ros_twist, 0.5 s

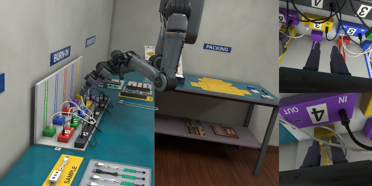R 520 -84 52, 52 0 -86, 0 100 0, 27. L 415 83 157, 51 -1 -86, 0 100 0, 27. Base. Camera 153 1532 605, 1 -95 -30, -99 -5 14

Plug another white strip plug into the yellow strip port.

right_twist: {linear: {x: -0.008, y: 0.001, z: 0.027}, angular: {x: 0.00, y: 0.00, z: 0.00}}
right_gripper: {position: 0.027}
left_twist: {linear: {x: -0.014, y: 0.000, z: -0.001}, angular: {x: 0.00, y: 0.00, z: 0.00}}
left_gripper: {position: 0.027}
cmd_vel: {linear: {x: 0.000, y: 0.000}, angular: {z: 0.000}}
